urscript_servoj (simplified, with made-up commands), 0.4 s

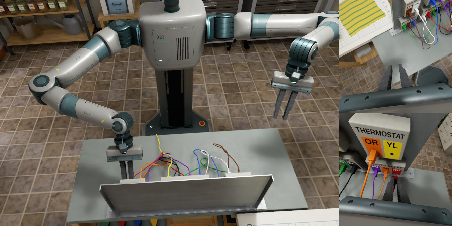R joints 89 44 -99 112 51 -71 77, 706 -214 67, 58 0 -82, 0 -100 0, 11. L joints 116 74 -98 121 97 -85 28, 527 389 227, 29 -11 -95, -34 -94 0, 22. Torso joints 687. Base. Camera 1130 -25 1002, -64 -1 -77, 4 100 -5
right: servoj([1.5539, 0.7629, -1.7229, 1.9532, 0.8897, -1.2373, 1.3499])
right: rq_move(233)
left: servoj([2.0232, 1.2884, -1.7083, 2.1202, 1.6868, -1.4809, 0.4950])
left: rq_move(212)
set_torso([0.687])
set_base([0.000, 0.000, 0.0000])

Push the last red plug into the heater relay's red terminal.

right: servoj([1.5487, 0.7429, -1.7155, 1.8886, 0.8986, -1.2098, 1.3128])
right: rq_move(255)
left: servoj([2.0223, 1.2870, -1.7089, 2.1181, 1.6864, -1.4801, 0.4943])
set_base([0.000, 0.000, -0.0002])
